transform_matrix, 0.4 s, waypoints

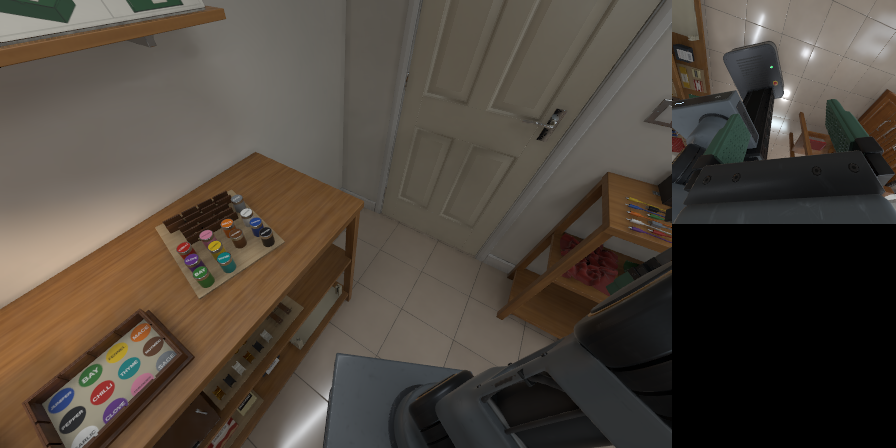R 262 -313 1185, 0 0 -100, 0 -100 0, 94. Base. Camera 19 176 1569, 66 8 -75, 13 -99 0
matrix: 1.000 0.000 -0.001 0.262 0.000 -1.000 0.000 -0.313 -0.001 0.000 -1.000 1.185; gripper: 0.094
base: 0.000 0.000 0.000

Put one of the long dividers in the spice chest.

matrix: 1.000 0.000 0.000 0.261 0.000 -1.000 0.000 -0.312 0.000 0.000 -1.000 1.185
base: 0.057 0.007 0.262
